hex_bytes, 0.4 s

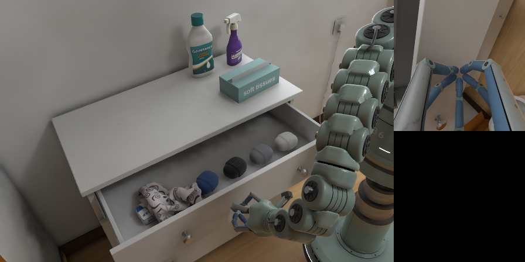R 53 859 600, -37 68 63, -24 59 -77, 12, tips 0 -12 191, 12 -4 191, 7 10 191, -7 10 192, -11 -4 192. Camera 923, -6 65 76, 100 9 0

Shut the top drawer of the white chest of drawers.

82B81883E82E7F680EEEE800800800800800800800800800800800800800800800
